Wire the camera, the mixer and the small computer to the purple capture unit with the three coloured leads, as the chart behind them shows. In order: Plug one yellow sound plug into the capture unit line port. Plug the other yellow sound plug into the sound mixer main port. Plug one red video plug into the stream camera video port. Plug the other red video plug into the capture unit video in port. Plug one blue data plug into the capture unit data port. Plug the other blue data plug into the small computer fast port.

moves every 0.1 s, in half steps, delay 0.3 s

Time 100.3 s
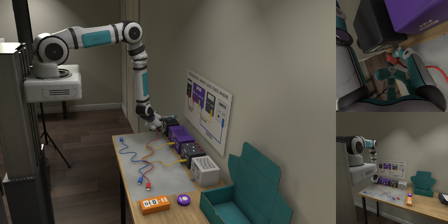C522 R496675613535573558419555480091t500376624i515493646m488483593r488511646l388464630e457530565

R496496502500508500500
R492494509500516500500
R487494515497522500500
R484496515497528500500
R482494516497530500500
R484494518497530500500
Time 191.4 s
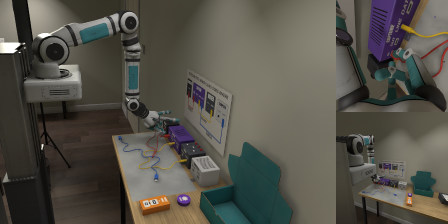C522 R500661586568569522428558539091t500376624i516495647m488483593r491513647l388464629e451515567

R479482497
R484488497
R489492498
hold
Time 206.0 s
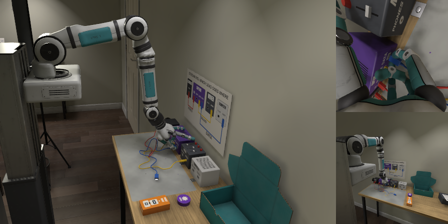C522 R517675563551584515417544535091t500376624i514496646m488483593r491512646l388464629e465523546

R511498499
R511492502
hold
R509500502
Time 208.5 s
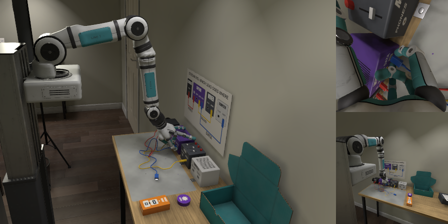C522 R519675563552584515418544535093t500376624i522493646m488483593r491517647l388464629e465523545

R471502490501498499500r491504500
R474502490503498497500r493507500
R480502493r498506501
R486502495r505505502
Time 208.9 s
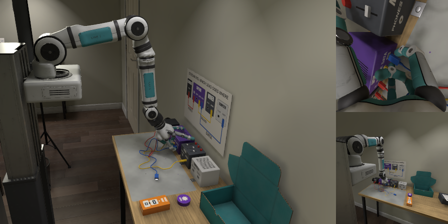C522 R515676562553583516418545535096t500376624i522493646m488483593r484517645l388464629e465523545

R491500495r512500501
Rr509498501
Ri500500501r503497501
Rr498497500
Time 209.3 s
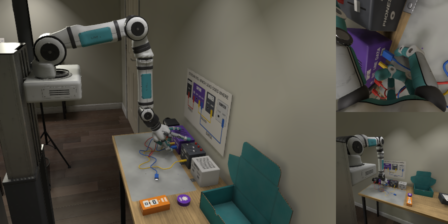C522 R512676561553583517418545536098t500376624i522493646m488483593r483521646l388464629e465523545

R499498499r497498500
hold
Ri492502500r504493500
Ri486504494r509487492
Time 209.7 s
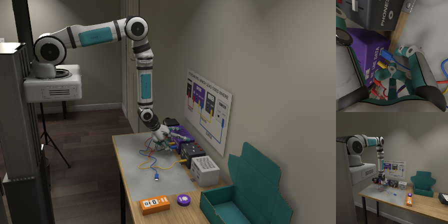C522 R512676561553583517418545535095t500376624i522493646m488483593r488518647l388464629e465523545

Ri484505491r510486491
Ri484505490r509487490
Ri485505490r509488489
Ri486506489
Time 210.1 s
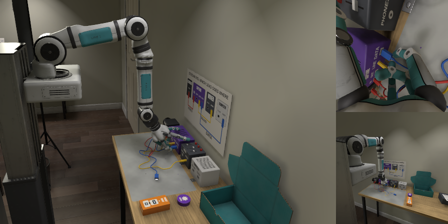C522 R511676561553583517418545535087t500376624i511496642m488483593r494508642l388464629e465523545

Ri487506490r509491491
Rr508493493
Ri487506489
hold
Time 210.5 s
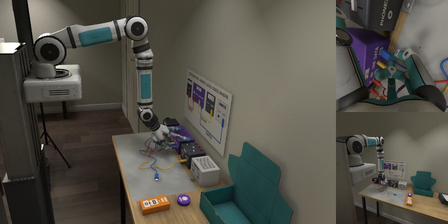C522 R511676561553583517418545536085t500376624i509496642m488483593r495505640l388464629e465523545

Ri486506489
hold
hold
R510496501
R516492503501502499500
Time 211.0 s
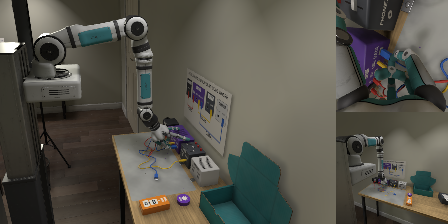C522 R511676561553583517418545535085t500376624i507497640m488483593r495505640l388464629e465523545

R520492505
R522496506
R522492506i487502491
R522488509i486501491r504490493
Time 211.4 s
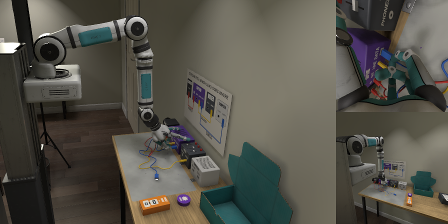C522 R512676561553583517418545536086t500376624i508499640m488483593r497507640l388464629e465523545

R524492506i486500491
R527498503i485499491r502488493
R527494506i485500491r504488493
R527492509
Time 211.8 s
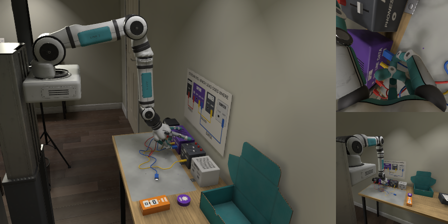C522 R513675561552584516418544536087t500376624i510502640m488483593r499510640l388464629e465522545

hold
R523496507
R514500505
R506502500
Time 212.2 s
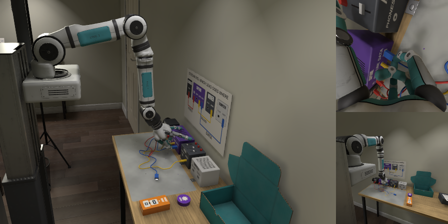C522 R514675561552584516418544536088t500376624i511503641m488483593r500512641l388464629e465522545

R497504497
R491504495
R493502496
hold
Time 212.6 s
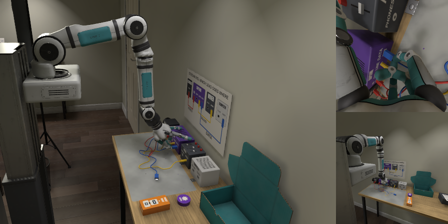C522 R513675561553583517418545536086t500376624i509500640m488483593r497508640l388464629e465523545

Ri489505492r508493494
hold
Ri506498501r496506501
Ri508498500r495506500
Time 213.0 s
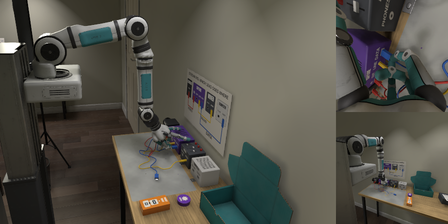C522 R512676561554583517419545536085t500376624i507497640m488483593r496505640l388464629e465523545

Rr495506500
Ri510497503r494509503
Ri505498505r497505505
Ri499501503r501500503
hold
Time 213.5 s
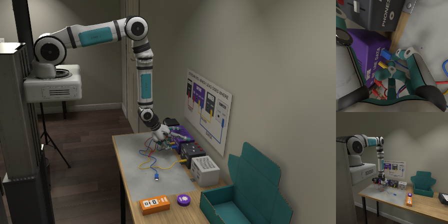C522 R512676561554583517419545536089t500376624i513495640m488483593r491510640l388464629e465523545

Ri498501502r502499502
hold
hold
Ri500500501r500500501
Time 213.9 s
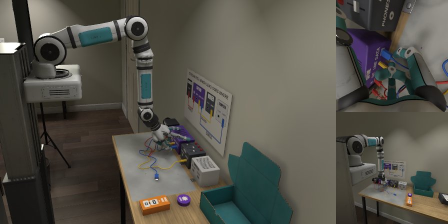C522 R512676561554583517419545536091t500376624i515495645m488483593r491513645l388464629e465523545

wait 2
R496484496
R491466495
R487448491500504500500
R482444487500512500500
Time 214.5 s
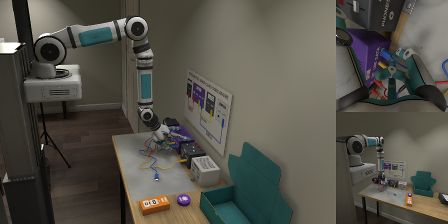C522 R512675561554583517419545536091t500376624i516495647m488483593r491513647l388464629e465522545

R484462482499522499500
R485484478499532499500
R487498475499536499500
R487504475499536499500
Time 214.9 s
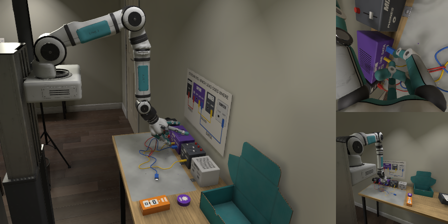C522 R509665558555582512422546543091t500376624i516495647m488483593r491513647l388464629e461512546

R487506475497536497500
R487506475497536497500
R489506476499536499500
R489504476499536499500
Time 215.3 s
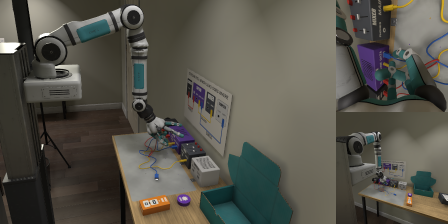C522 R506665553557582495438547562091t500376624i516495647m488483593r491513647l388464629e459513551

R490504475497536497500
R490506475497536497500
R489506476499536499500
R489504476500536497500
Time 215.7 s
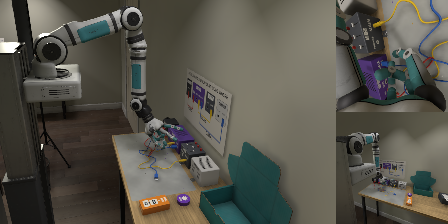C522 R504667548555581479458549576091t500376624i516495647m488483593r491513647l388464629e458515555

R490504475499536499500
R490504475499536499500
R490506475499536499500
R490506475497536497500
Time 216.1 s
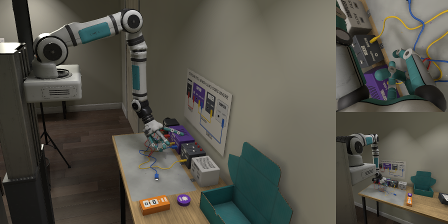C522 R501668542547580462484550585091t500376624i516495647m488483593r491513647l388464629e458517557

R490506475497536497500
R490504475499536499500
R490504475499536499500
R490506475499536499500
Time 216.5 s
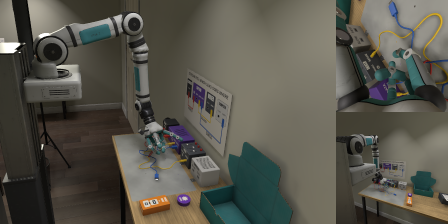C522 R499670537538578451505551586091t500376624i516495647m488483593r491513647l388464629e459520558

R490506475499536499500
R490504475499536499500
R490504475499534499500
R492504476500532497500
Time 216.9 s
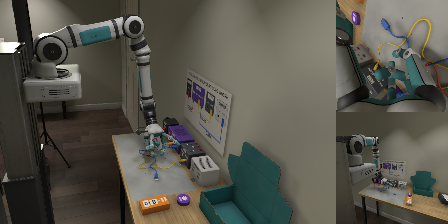C522 R496671532523578441529552580091t500376624i516495647m488483593r491513647l388464629e460524557

R495504479500528497500
R493504483500522500500
R497502489500514500500
R497500492500510500500
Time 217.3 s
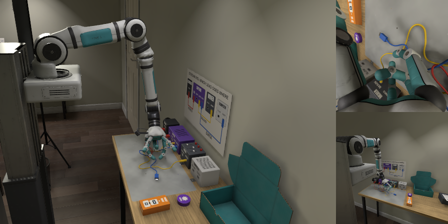C522 R494672527510577437549552570091t500376624i516495647m488483593r491513647l388464629e462526554

R498498493500506500500
R497498494500504500500
hold
R498500496500502500500
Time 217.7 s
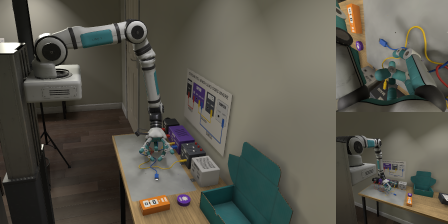C522 R494673525504577436554552566091t500376624i516495647m488483593r491513647l388464629e463527552

hold
R500498497
hold
hold
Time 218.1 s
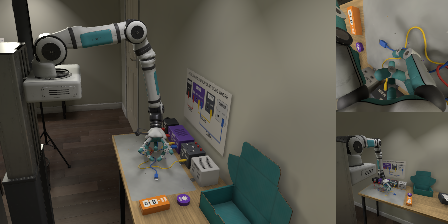C522 R493673525503577436555552565091t500376624i516495647m488483593r491513647l388464629e464528552

hold
R500504482
R502510462
R506516443
R508518432
R507518436
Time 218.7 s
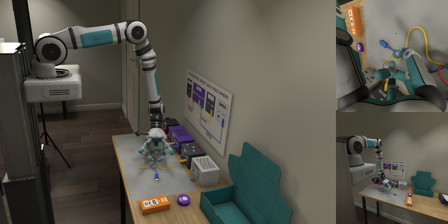C522 R494674523503577436555552565091t500376624i516495647m488483593r491513647l388464629e465528550

R504516447
R503516467
R500518482
R500518492499500499500
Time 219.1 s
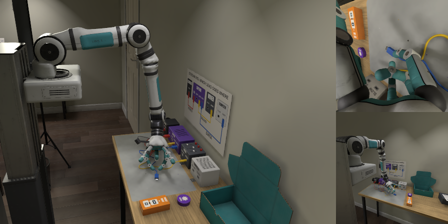C522 R495678510503577436555552565091t500376624i516495647m488483593r491513647l388464629e469531541

R500516497
hold
R499502499i500503500
Ri500505500
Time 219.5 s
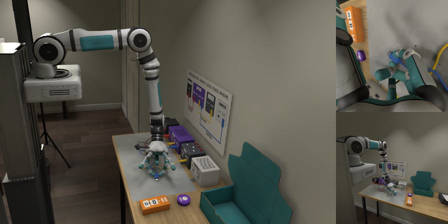C522 R495682506503577436556552565091t500376624i516494647m488483593r490513647l388464629e470536540

Ri500507499r502503501
Ri494508499r507495499
Ri485508491r511488491
Rr511489491
hold
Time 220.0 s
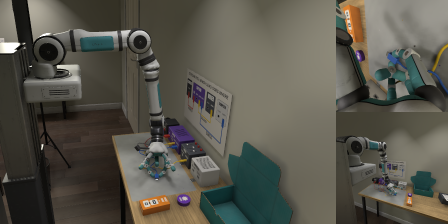C522 R496682506503576435556552565091t500376624i515494647m488483593r490512647l388464629e470536540

Ri488508491
Rr511492492
hold
hold
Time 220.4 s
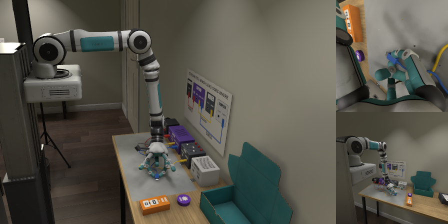C522 R496683506503576436556552565090t500376624i513493646m488483593r490510646l388464629e470536540

hold
hold
R499480499
R499464499
R499462499
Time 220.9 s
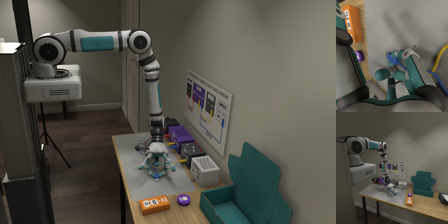C522 R496683506503576436556552565090t500376624i513493646m488483593r490510646l388464629e470536540

R497472497
R500484497
hold
hold
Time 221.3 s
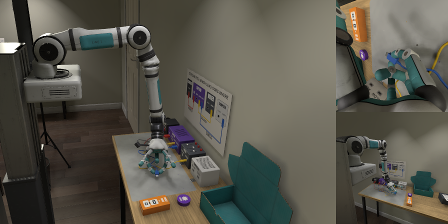C522 R495676506503577436556552565090t500376624i513493646m488483593r490511646l388464629e469529539

hold
Rt500503503i491505498r507493498
Rt500499500i485508490r511488490
hold
Rr512488489
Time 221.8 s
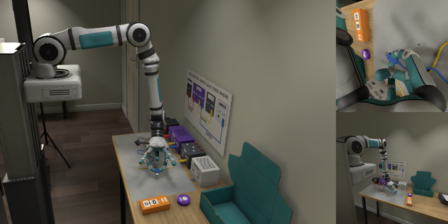C522 R496675506503576436556552565090t500376624i513493646m488483593r490511646l388464629e469529539

Ri486508490
Ri487509491r513490491
hold
hold
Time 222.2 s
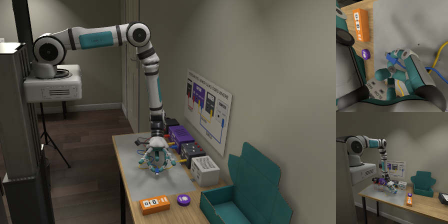C522 R496675506503576436556552565090t500376624i511492646m488483593r489510646l388464629e469529539

hold
R504498490501490499500
R510496480501480499500
R516494471500472500500
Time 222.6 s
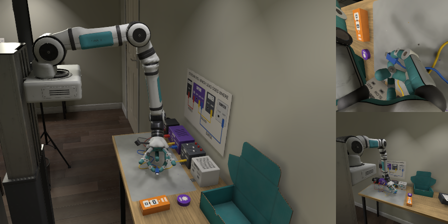C522 R496675506503576436556552565090t500377624i511492646m488483593r489510646l388464629e469529539

R520492466500468500500
R521492465500466500500
R521492465503466500500
R520494466503466500500
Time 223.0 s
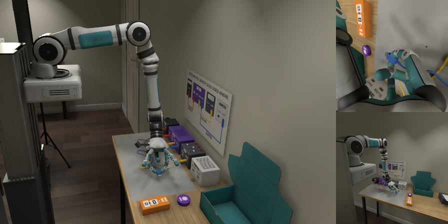C522 R499675502514577437544552573090t500377624i512492646m488483593r489510646l388464629e469527535

R518494468500468500500
R518494468500468500500
R520492469501468499500
R518494471501466499500
